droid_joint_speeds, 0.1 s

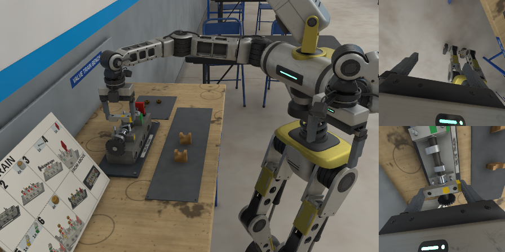R joints 98 39 -97 57 -84 92 -38, 573 -326 168, 0 0 -100, -82 57 0, 83. L joints 14 112 16 131 -54 97 -136, 257 311 292, 0 0 -100, 0 -100 0, 110. Torso joints 437. Base. Camera 833 748 745, -38 -77 -50, -89 46 -4

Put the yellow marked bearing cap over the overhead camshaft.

[-0.03, 0.00, -0.01, 0.03, -0.01, -0.04, 0.03, 0.36, 0.03, -0.03, -0.02, 0.00, -0.01, 0.02, 0.00, 0.00, 0.000, 0.000, 0.000, 0.00]
